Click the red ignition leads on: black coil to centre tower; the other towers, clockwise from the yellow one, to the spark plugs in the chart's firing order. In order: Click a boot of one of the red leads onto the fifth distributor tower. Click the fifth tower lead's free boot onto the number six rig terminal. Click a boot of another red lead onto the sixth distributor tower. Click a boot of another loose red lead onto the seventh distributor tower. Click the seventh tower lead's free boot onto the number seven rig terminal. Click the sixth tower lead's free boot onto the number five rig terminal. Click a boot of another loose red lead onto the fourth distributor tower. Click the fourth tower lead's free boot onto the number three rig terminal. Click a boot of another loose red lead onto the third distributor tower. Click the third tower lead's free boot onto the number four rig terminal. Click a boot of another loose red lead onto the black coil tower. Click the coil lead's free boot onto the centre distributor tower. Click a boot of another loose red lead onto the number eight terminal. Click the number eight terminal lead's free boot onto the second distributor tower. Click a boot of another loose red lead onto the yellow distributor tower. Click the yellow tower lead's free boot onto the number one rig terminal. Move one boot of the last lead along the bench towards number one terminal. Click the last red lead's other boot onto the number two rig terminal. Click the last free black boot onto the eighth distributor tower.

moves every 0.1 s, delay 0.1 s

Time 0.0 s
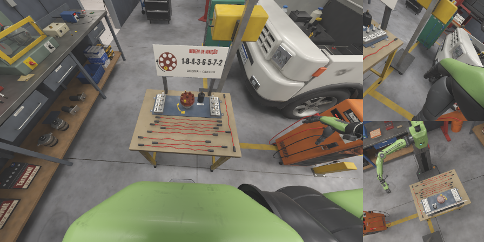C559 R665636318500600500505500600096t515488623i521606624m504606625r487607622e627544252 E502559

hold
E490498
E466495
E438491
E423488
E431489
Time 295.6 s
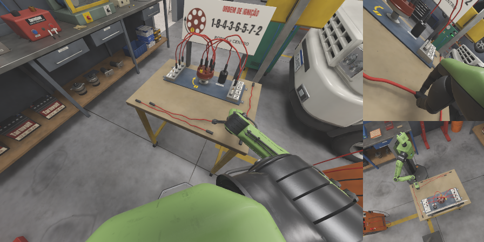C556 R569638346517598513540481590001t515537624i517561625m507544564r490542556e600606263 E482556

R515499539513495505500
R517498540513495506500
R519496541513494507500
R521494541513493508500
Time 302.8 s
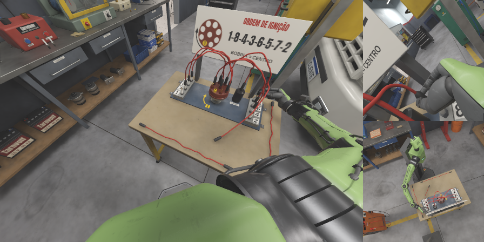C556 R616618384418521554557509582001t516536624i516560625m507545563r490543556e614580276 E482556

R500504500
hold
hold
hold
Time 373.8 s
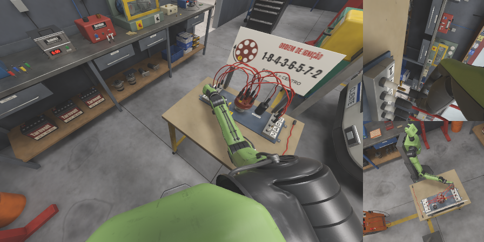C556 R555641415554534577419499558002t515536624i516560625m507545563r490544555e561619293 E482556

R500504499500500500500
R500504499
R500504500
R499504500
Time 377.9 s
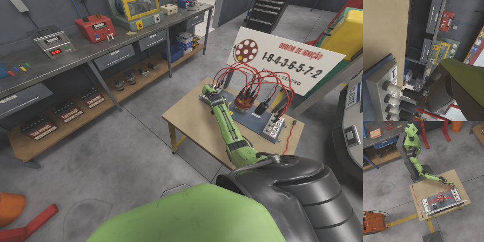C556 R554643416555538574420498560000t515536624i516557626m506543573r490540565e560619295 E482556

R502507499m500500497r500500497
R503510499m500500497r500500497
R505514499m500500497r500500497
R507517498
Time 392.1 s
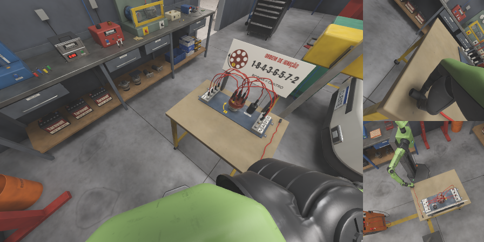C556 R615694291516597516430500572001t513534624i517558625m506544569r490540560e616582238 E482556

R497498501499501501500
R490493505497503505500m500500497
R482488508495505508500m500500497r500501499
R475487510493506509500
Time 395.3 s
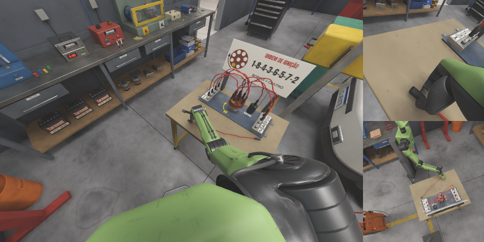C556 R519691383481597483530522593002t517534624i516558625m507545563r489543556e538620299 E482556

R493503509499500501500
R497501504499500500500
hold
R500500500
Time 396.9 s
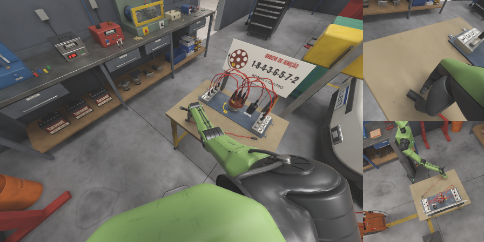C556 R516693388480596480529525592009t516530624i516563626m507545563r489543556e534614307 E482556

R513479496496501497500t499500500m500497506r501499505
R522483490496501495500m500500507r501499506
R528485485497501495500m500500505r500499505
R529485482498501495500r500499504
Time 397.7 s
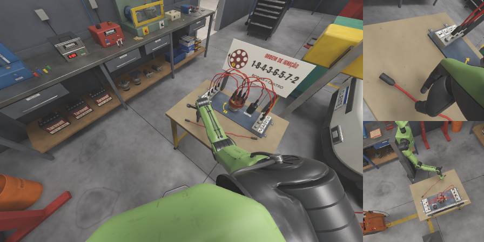C556 R533679377491596473535528589008t515530624i515564626m507543573r490540566e546621295 E482556

R524478466499498493500
R523476464499498493500
R521474460499498493500
R518473458498497493500
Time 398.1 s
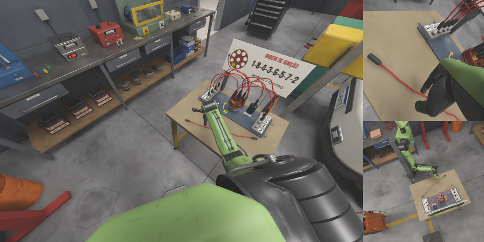C556 R544669363502596473536525590009t515530624i515564626m506544574r490540566e557625284 E482556

R515474458498497493500
R512476461498497494500
R508480465498497495500
R506483471499497496500
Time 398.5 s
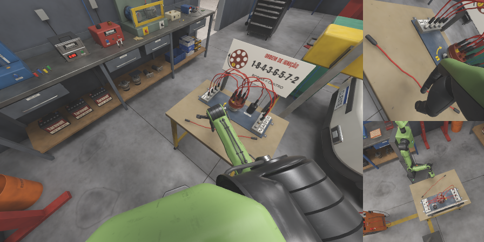C556 R550660348511595472535523591009t515530624i515564626m506544574r490540566e568626272 E482556

R503490483
R501496495499500499500
hold
hold
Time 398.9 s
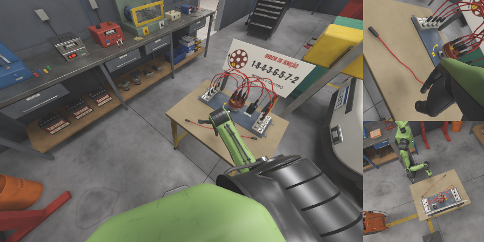C555 R553654338516594471533522592009t515530624i515564626m506544574r490540566e572625268 E482556

hold
R500500499
B504500496
B515500482
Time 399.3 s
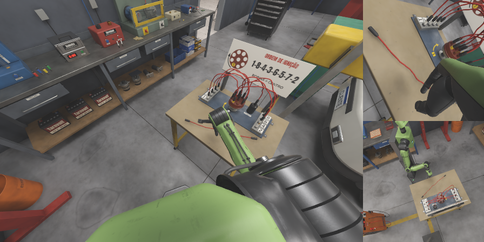C556 R553654338516594471533523591009t515530624i515564626m506544574r490540566e571625268 E482556

B531499463
B545498447
B552497439
R500502503 B553497439
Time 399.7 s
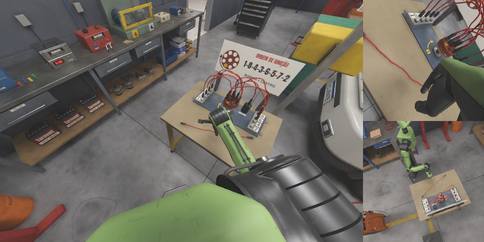C555 R553654338516594471533522592009t515530624i515564626m506544574r490540566e572626269 E482556

B547498445
B535499459
B519499477
hold
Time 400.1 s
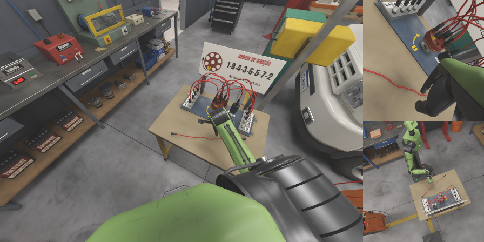C556 R553654337516594470533523591009t515530624i515564626m506544574r490540566e572625267 E482556

R500498497
hold
hold
hold
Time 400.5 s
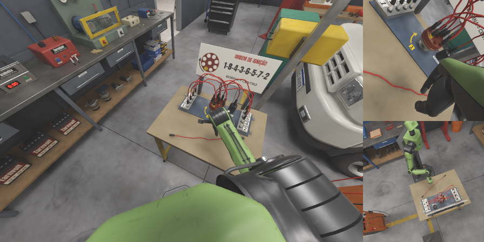C555 R553654338516594471533523592009t515530624i515564626m506544574r490540566e571626269 E482556

R500501501
R500505499e500505500
R500512499e500513500
R500520500e500520500
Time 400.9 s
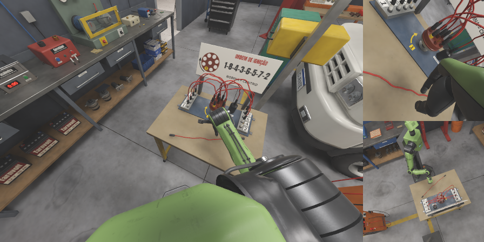C556 R553654338516594471533523591009t515530624i515564626m506544574r490540566e572625268 E482556

R499525501e499522499
R499527501e499523498
R499525500e500523499
R500524499e500523499
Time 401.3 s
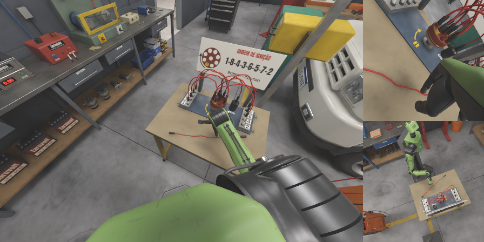C556 R553655338516594471533523591009t515530624i515564626m506544574r490540566e571626267 E482556

R500522499e500523500
R500523500e500523500
R499521501e500523501
R499516500e500522503
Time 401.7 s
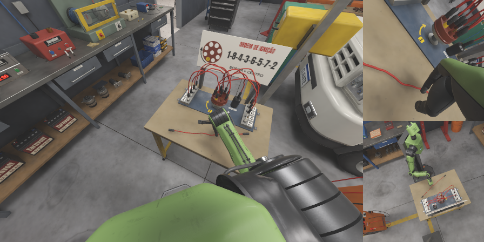C556 R553655338516594471533523591009t515530624i515564626m506544574r490540566e572626267 E482556

R499508500
R500502500
hold
hold
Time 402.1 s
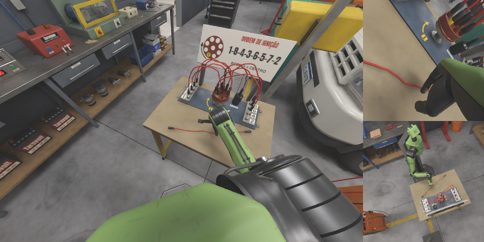C556 R553654338516594471533523591009t515530624i515564626m506544574r490540566e571625268 E482556

hold
R518507502502499496500
R537513505504497492500
R551515506505495489500
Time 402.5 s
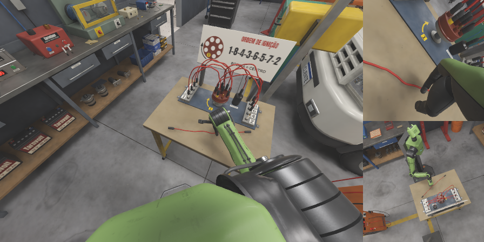C556 R556655338518594472533521592009t515530624i515564626m506544574r490540566e574625267 E482556

R555514507505494488500
R555511507505492488500
R554508507505490488500
R553504507505489489500
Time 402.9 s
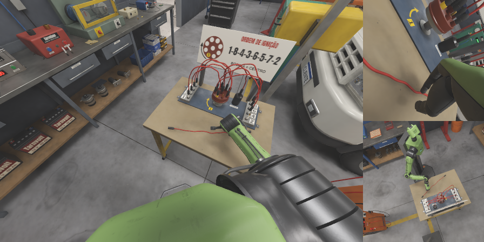C556 R575660341533592479529511595009t515530624i515564626m506544574r490540566e590615262 E482556

R551501507504488490500
R545499507503488491500
R538497508502488492500
R531496507501489493500
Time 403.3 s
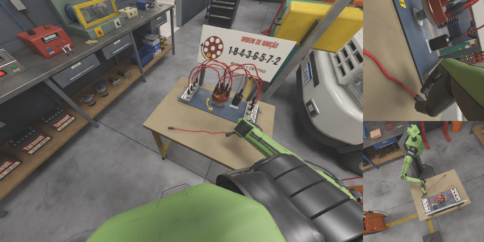C556 R599662344552585493512501599009t515530624i515564626m506544574r490540566e606600260 E482556

R524496506500490495500
R514498503500494497500
hold
hold
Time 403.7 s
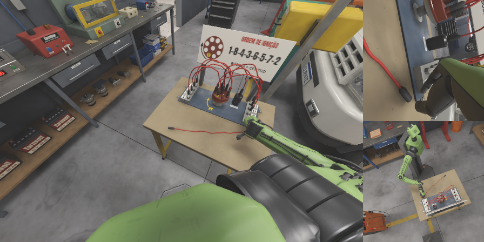C556 R610661347558581501499500600009t515530624i515564626m506544574r490540566e613590261 E482556

R499499500
hold
hold
R492507500500499503500t500497500i500502499
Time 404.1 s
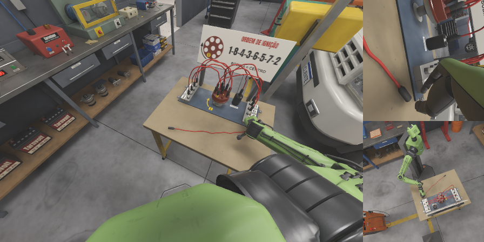C556 R610660347558581501499500600009t515530624i515564626m506544574r490540566e613590262 E482556

R486514499500498505500
R488517499500499505500
R494516499500500504500
R497514500500500503500
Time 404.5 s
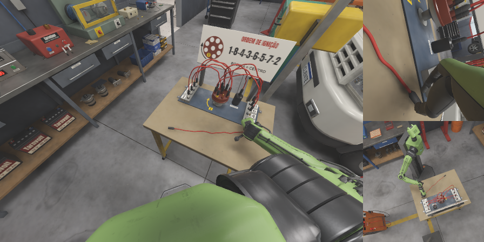C556 R606666347553584502497500600012t515527624i516566625m506544575r490540566e610595260 E482556

R499510500500499502500
R500506500
hold
hold
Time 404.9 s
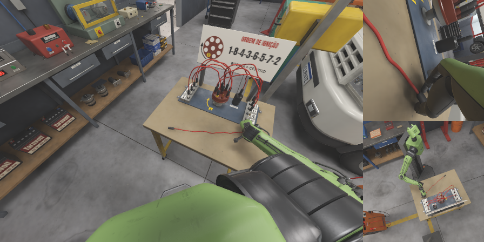C556 R606670347551586502496500600013t515527624i516566625m506544575r490540566e608598259 E482556

Rt500504500i499498501
Rt500505500
Rt500505500i500496500
Rt500504500i501494500
Rt500504500i501494500
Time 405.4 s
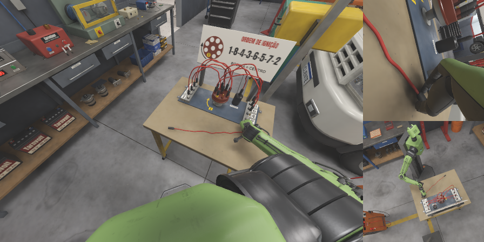C556 R605670347551586502496500600009t515531624i515565626m506544574r490540566e608598259 E482556

Rt500504500i501494500
Rt500500499i500497499
Rt501508497i502489496m500500498r500500499
Rt502517494i503482493m500500497r500500497
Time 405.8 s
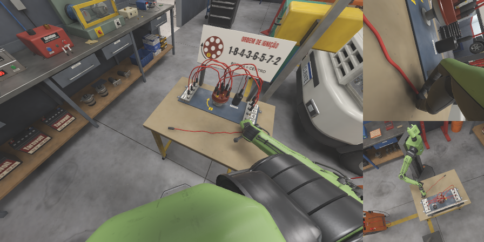C556 R606670347551586502496500600004t515533625i516561626m506544574r490540566e608598259 E482556

Rt502517495i503485495
Rt501514496i502488496m500500497r500500497
Rt501510497i501490497m500500497r500500497
Rt501512496i501487495m500500497
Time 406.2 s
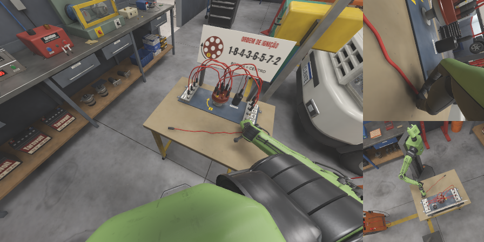C556 R606670347551586502496500600002t515534624i517559626m506544571r490540562e608598259 E482556

Rt501509497i501490496m500500497r500500497
Ri502490497m500500497
R500498499t501510497m500500497r500501497
R501488499499497496500i501491497m500500497
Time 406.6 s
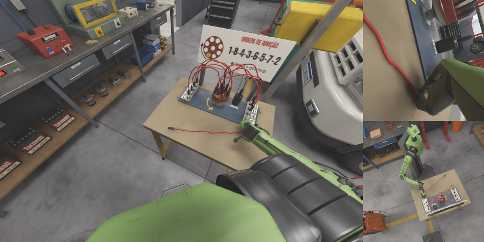C556 R606670347551586502496500600003t515534624i516559625m506544568r490540559e608598259 E482556

R505479500499493493500m500500497r500501498
R516477503500491493500m500500497r500501499
R528481505501490495500m500501498r500501499
R537486509501490499500r500501499
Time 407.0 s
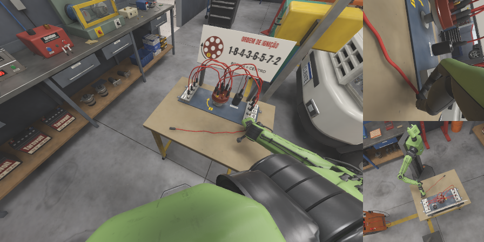C556 R607664347556582505490501600003t515534624i516559625m506544564r490542557e613589261 E482556

R540489514499491503500
R538489518497491507500
R532487521495492510500t502511497i502489497
R520486522494495515500t502513496i502487496
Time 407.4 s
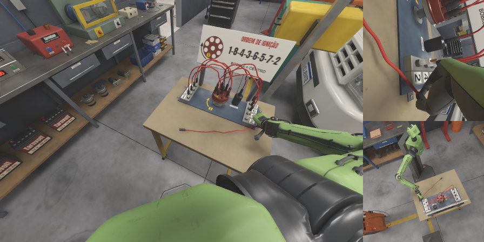C556 R625657353553584513475501597003t515534624i516559625m506545563r490543556e620564273 E482556

R509485521493500521500t502515495i503485494
R501484518494505525500t502517494i503482493
R496483513496509526500t502520493i503481492
R495483508499512526500t502518494i503483494
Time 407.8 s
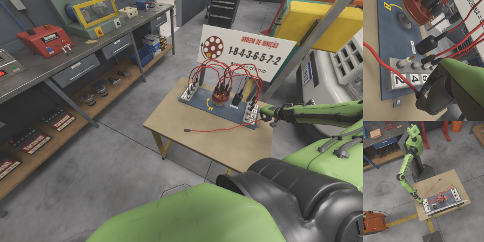C556 R629652361528596506472502596003t516534624i516559625m506545563r490543555e616550288 E482556

R495483505500514526500t501511497i502490497
R494485502501514526500t501509497i501491497
R493487501502514526500
R493488501503514525500
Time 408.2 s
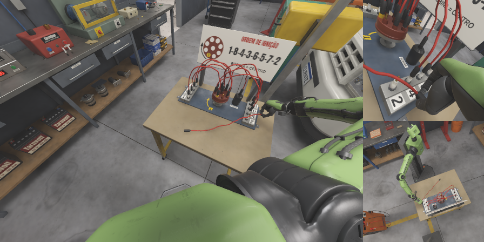C556 R626645364492600504491495600003t515534624i516559626m506545563r490543555e617551287 E482556

R493489501503513525500
R492490500502512524500
R491491499502511524500
R491492500502510524500
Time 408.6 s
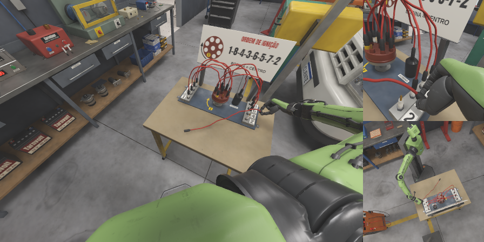C556 R622641365462592511511492599003t515534624i516559626m506545563r490543555e619557280 E482556

R491493500502510524500
R491495500502510523500
R490498500502509522500
R489503501502508519500
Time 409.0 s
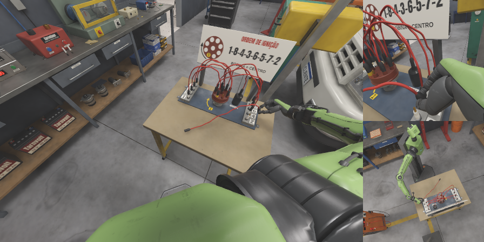C556 R617637365433571523529497596003t515534624i516559626m506545563r490543555e619566275 E482556

R490507502502508515500
R491511502502508511500
R492513502502507507500
R495509502501505503500
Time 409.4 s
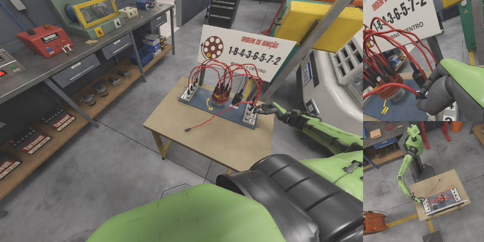C556 R612638366422553533540502591003t515534624i516559626m506545563r490543555e617576271 E482556

R498503501501502501500
hold
hold
hold
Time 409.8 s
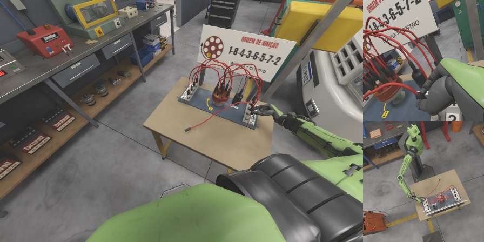C556 R611641367422550537544502590003t515534624i516559626m506545563r490543555e616579269 E482556

hold
R500500499
hold
hold
hold
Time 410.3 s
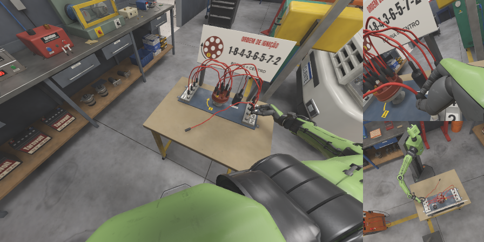C556 R611641367422550537544502590003t515534624i516559626m506545563r490543555e616579269 E482556

R499502500501502505500
R498504500502504509500
R498504500502503507500
R499503500501502503500
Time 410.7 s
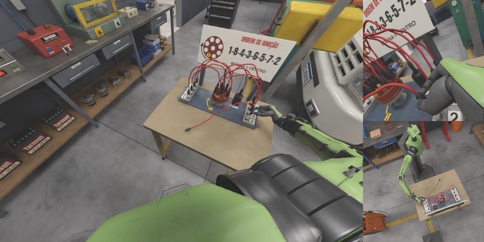C556 R611642367420544541547504588003t515534624i516559626m506545563r490543555e615582269 E482556

R500503500
R500504500500501500500
R500504500500501500500
R500503500500501501500
